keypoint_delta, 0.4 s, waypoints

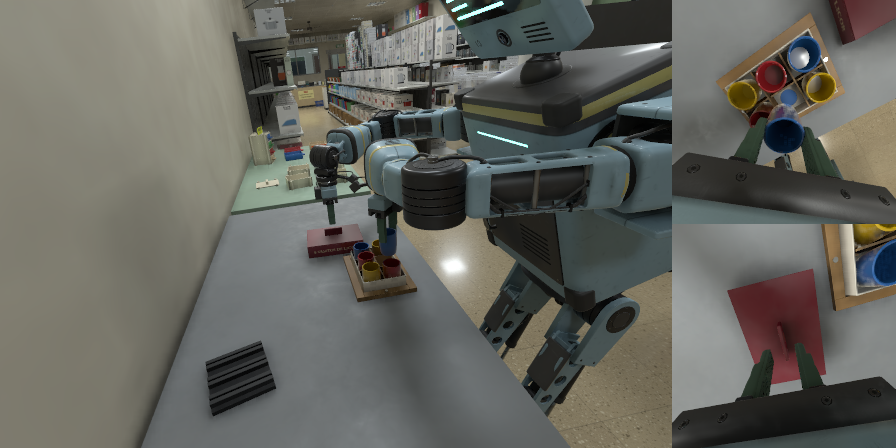R -60 441 982, 0 100 0, 9 0 -100, 30. L 99 411 778, 0 100 0, 59 0 81, 45. Base. Camera 546, -4 43 90, 99 10 0

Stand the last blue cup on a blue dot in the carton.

R500500500 L495500514495500497501500504 B500500500
